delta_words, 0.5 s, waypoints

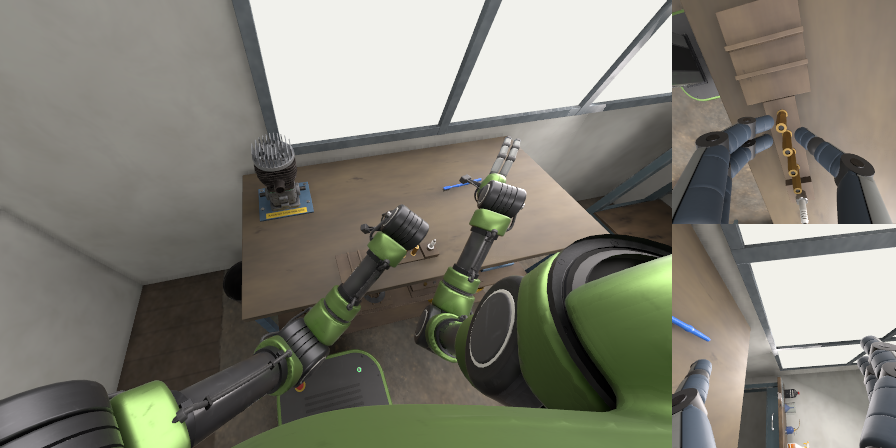R 486 494 562, 46 0 89, 0 -100 0, 126, tips 0 -87 139, 12 86 140, -12 85 140. L 149 638 348, 0 100 0, 10 0 100, 23, tips 0 20 146, 12 -19 147, -12 -19 146. Base. Camera 709, 0 82 57, 100 0 0

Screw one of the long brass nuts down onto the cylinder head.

R close 1t500500500i500501499m500500499 L left 2 down 20 tipaway 0 close 1t500500500i500500500m500500500 B500500500
